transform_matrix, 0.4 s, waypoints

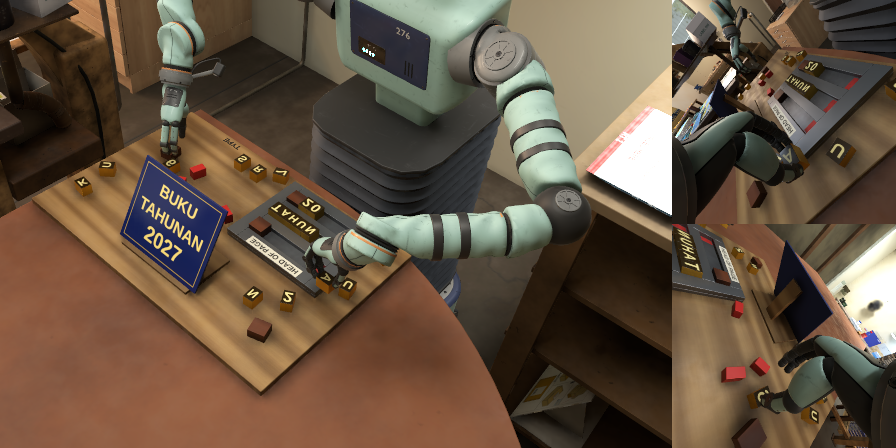R 429 -269 839, 0 0 -100, 87 50 0, 42, tips 13 12 105, 17 67 106, 4 67 105. L 478 178 826, 0 2 -100, 3 100 2, 25, tips 13 -20 104, 18 -58 105, 4 -58 105. Base. Camera 1137 648 1771, -58 -41 -71, -64 76 9
right matrix: -0.500 0.866 0.000 0.429 0.866 0.500 -0.004 -0.269 -0.004 -0.002 -1.000 0.839; gripper: 0.042; thumb: 0.013 0.012 0.105; index: 0.017 0.067 0.106; middle: 0.004 0.067 0.105
left matrix: -1.000 0.025 -0.003 0.478 0.025 1.000 0.018 0.178 0.003 0.018 -1.000 0.826; gripper: 0.025; thumb: 0.013 -0.020 0.104; index: 0.018 -0.058 0.105; middle: 0.004 -0.058 0.105
base: 0.000 0.000 0.000

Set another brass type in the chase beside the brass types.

right matrix: -0.500 0.866 0.001 0.429 0.866 0.500 -0.004 -0.269 -0.004 -0.001 -1.000 0.839; gripper: 0.043
left matrix: -0.760 0.649 0.036 0.436 0.650 0.759 0.042 0.139 0.000 0.056 -0.998 0.825; gripper: 0.010; thumb: 0.014 -0.033 0.101; index: 0.018 -0.049 0.103; middle: 0.004 -0.055 0.104
